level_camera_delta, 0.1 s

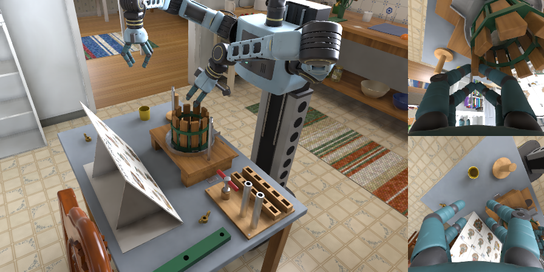R -239 442 1084, 0 100 0, 100 0 -4, 36, tips 19 -26 131, 19 26 131, -19 26 131, -19 -26 131. L -20 522 940, -46 87 19, -35 2 -94, 7, tips 19 10 131, 19 -13 131, -19 -7 129, -19 5 129. Base. Camera 734, 2 59 81, 100 -4 0

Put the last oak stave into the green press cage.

R500500500500500500501i500501500m500500500r500500500 L500506500500500500493t500493497i500514494m500506497r500494497 B500500500
